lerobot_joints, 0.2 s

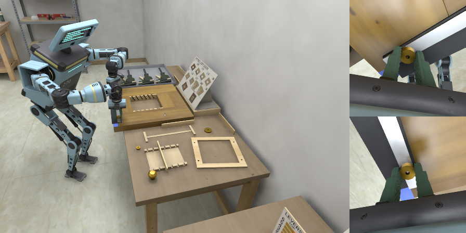R joints 115 34 -83 78 85 -93 -70, 607 -221 871, 0 1 -100, 91 41 0, 23. L joints 119 37 -90 124 88 -90 71, 405 125 873, 1 0 -100, -26 -96 0, 23. Torso joints 359. Base. Camera 1256 -1382 1712, -18 82 -54, 97 24 4
{"right_j1.pos": 115.3, "right_j2.pos": 33.8, "right_j3.pos": -83.3, "right_j4.pos": 77.8, "right_j5.pos": 85.4, "right_j6.pos": -92.8, "right_j7.pos": -70.4, "right_grip.pos": 21, "left_j1.pos": 118.5, "left_j2.pos": 37.4, "left_j3.pos": -89.6, "left_j4.pos": 123.9, "left_j5.pos": 87.9, "left_j6.pos": -90.0, "left_j7.pos": 71.2, "left_grip.pos": 21, "t1.pos": 358.8, "forward.pos": 0.0, "left.pos": 0.0, "turn_left.pos": 0.0}

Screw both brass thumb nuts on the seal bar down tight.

{"right_j1.pos": 114.7, "right_j2.pos": 33.1, "right_j3.pos": -82.2, "right_j4.pos": 76.9, "right_j5.pos": 84.8, "right_j6.pos": -93.9, "right_j7.pos": -42.8, "right_grip.pos": 0, "left_j1.pos": 119.1, "left_j2.pos": 37.2, "left_j3.pos": -90.3, "left_j4.pos": 123.8, "left_j5.pos": 88.1, "left_j6.pos": -89.8, "left_j7.pos": 43.4, "left_grip.pos": 0, "t1.pos": 358.9, "forward.pos": 0.0, "left.pos": 0.0, "turn_left.pos": 0.0}
